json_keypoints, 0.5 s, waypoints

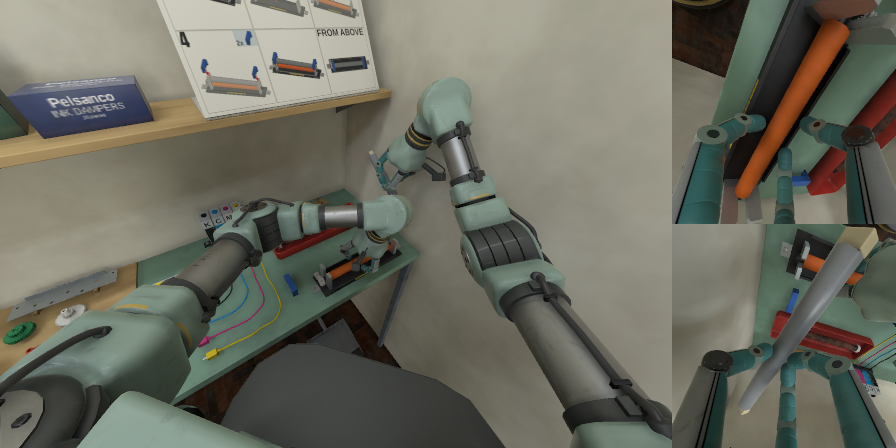R 658 30 228, 26 31 -91, -59 80 10, 15, tips 0 -23 146, 6 9 142, -7 10 142. L 539 73 34, 21 28 -94, -29 93 21, 43, tips 0 29 146, 28 -16 147, -25 -13 146. Base. Head 16 42. Camera 108 23 558, 71 20 -67, 27 -96 0
{"right": {"points": [626.0, -7.3, 337.7, 667.8, 16.0, 226.3, 647.4, 43.7, 229.8], "thumb": [0.0, -23.1, 146.0], "index": [6.3, 9.4, 141.9], "middle": [-6.5, 9.5, 141.8]}, "left": {"points": [514.6, 39.9, 146.1, 530.2, 102.6, 40.2, 548.8, 43.5, 26.9], "thumb": [0.0, 29.0, 145.9], "index": [27.8, -16.1, 146.5], "middle": [-24.8, -12.7, 145.9]}, "base": [0.0, 0.0, 0.000], "head": [0.271, 0.733]}

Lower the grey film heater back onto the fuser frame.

{"right": {"points": [626.1, -7.7, 337.3, 663.4, 21.9, 226.7, 651.6, 37.9, 228.8], "thumb": [0.0, -5.0, 137.1], "index": [2.2, -4.3, 135.8], "middle": [-4.5, -1.4, 138.4]}, "left": {"points": [503.6, 34.1, 185.3, 520.7, 92.2, 78.3, 536.6, 43.1, 67.3], "thumb": [0.0, 26.0, 145.8], "index": [22.5, -13.1, 145.5], "middle": [-21.2, -12.2, 145.4]}, "base": [0.1, 0.1, 0.000]}
